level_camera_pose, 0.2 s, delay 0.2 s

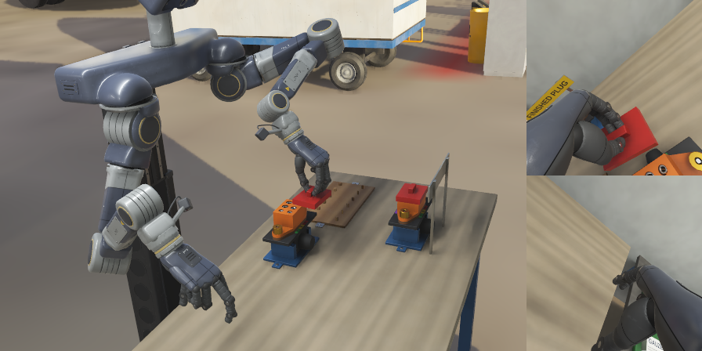R -158 661 888, 0 100 0, 88 0 -47, 95, tips 15 -8 124, 23 102 126, 6 102 126, -10 40 66, -21 39 59. L 84 615 1299, 0 100 -1, -84 1 55, 9, tips 15 -34 124, 24 -58 125, 7 -58 125, -10 -43 56, -22 -42 51. Base. Camera 1668, -3 40 92, 100 7 0
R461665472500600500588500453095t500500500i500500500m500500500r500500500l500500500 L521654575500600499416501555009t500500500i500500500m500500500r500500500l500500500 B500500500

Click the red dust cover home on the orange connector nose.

Ri500499500r500500499 L507656584500600500412500547000t501484495i499508498m499507497
